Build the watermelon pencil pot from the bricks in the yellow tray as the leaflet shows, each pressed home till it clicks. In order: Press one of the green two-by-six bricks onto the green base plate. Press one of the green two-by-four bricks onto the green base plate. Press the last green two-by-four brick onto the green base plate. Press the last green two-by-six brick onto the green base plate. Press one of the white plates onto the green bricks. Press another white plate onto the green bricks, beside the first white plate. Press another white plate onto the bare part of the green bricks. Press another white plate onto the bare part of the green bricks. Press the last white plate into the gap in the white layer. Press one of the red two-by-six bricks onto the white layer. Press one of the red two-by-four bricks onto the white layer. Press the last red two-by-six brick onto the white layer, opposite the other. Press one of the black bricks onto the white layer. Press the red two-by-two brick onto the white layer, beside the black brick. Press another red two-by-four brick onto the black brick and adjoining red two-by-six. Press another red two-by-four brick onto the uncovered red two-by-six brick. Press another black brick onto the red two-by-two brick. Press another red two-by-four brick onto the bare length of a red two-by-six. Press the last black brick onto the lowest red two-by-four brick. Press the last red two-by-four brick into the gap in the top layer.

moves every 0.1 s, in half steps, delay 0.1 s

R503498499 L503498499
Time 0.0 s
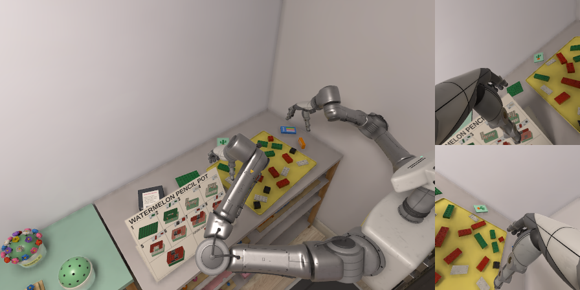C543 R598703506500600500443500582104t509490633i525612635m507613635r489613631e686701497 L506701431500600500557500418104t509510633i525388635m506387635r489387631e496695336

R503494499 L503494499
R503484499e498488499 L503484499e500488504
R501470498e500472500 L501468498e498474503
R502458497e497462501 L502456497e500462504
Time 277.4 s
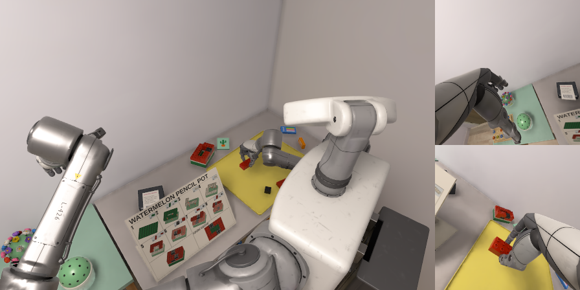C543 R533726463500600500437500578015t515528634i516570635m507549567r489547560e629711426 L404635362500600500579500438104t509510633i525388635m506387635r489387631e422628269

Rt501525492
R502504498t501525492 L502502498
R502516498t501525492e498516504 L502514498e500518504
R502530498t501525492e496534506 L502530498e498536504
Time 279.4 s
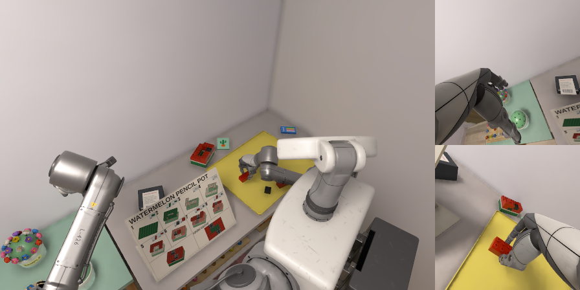C543 R533749463500600500437500578015t515528634i516570635m507549567r489547560e629733427 L404657362500600500579500438104t509510633i525388635m506387635r489387631e422651269

R471474523500512500500t500525492
R447478543500518500500t500525492
R427488556500524500500t500525492
R416498564502528500500t500525492
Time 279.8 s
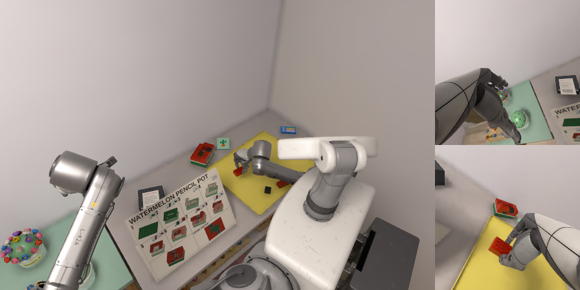C543 R524744470500600500446500584015t515528634i516570635m507549567r489547560e618734432 L404657362500600500579500438104t509510633i525388635m506387635r489387631e422651269

R414502566502530500500t500525492
R416500566502532500500t500525492
R416500564502534500500t499525492e387484529
R414502564502536500500t499525492e387476527
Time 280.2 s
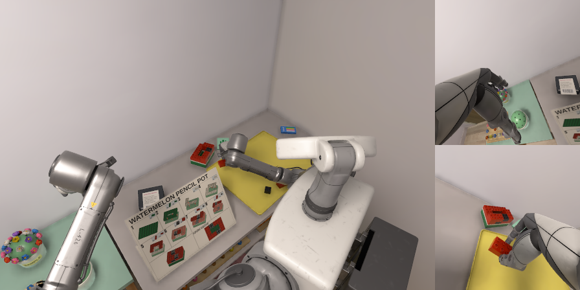C543 R506744484500600499467501594015t515528634i516570635m507549567r489547560e593735439 L403658362500600500579500438104t509510633i525388635m506387635r489387631e422651269

R416504562502536502500t499525492
R420504558502536502500t499525492
R429504552502538500500t499525492
R435502546504538500500t499525492
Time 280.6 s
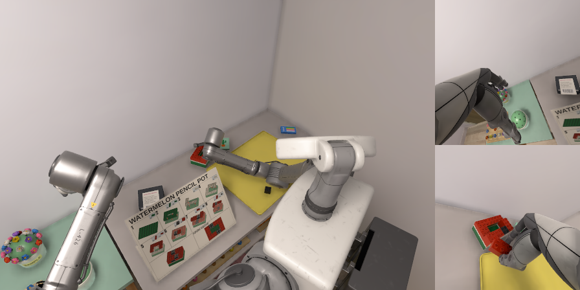C543 R487746498500600499494501600015t515528634i516570635m507549567r489547560e569729443 L403658362500600500579500438104t509510633i525388635m506387635r489387631e422651269

R441502538504538500500t499525492
R447504535502538502500t499525492
R453512533502536502500t499525492
R457520529502534500500t499525492
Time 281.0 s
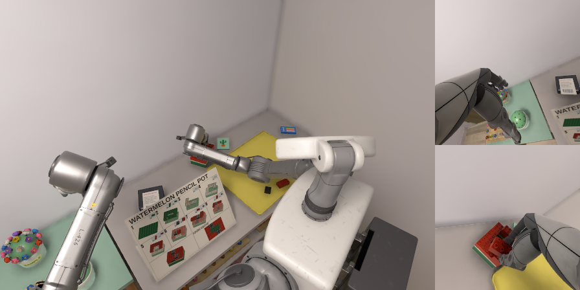C543 R474747506500600499523501597015t515528634i516570635m507549567r489547560e548720444 L403658362500600500579500438104t509510633i525388635m506387635r489387631e422651269

R471524519502524500500t499526492
R488526510t499525492
R500520504502504502500t499525492
Rt499526492
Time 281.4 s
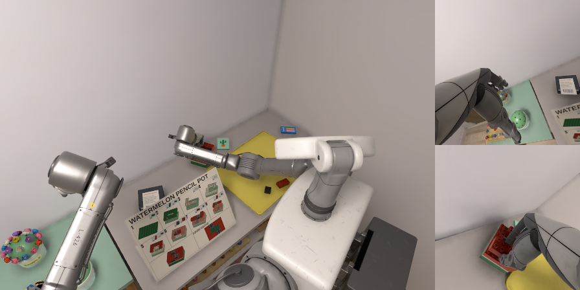C543 R468752510501600500536500593015t515528634i516570635m507549567r489547560e536712442 L403658362500600500579500438104t509510633i525388635m506387635r489387631e422651269

Rt499526492
Rt499525492
Rt499525492
Rt499526492
Rt498526492
Rt498526492
Rt498525492
R502498500t498525492
R502500502t498526492
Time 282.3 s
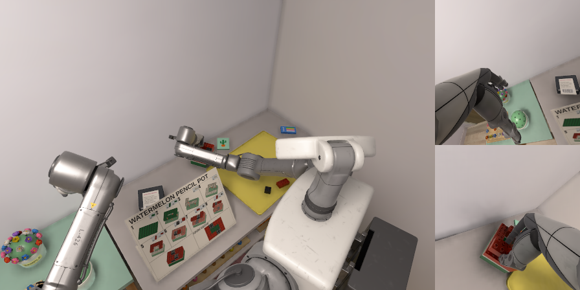C543 R468753510500600500537500593015t515528634i516570635m507549567r489547560e536712442 L403658362500600500579500438104t509510633i525388635m506387635r489387631e422651269

R504502504t498526492
R506506504500502500500t498526492
R506508502t498526492
R504508500t498525492
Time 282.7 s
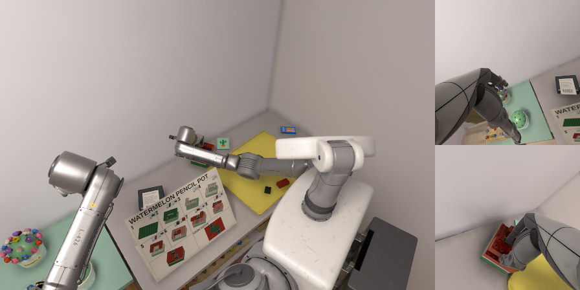C543 R468754511500600500537500593015t515528634i516570635m507549567r489547560e535712442 L403658362500600500579500438104t509510633i525388635m506387635r489387631e422651269

R504512498t498525492
R506516498t498526492
R506516498t498526492
R506514498500500502500t498526491
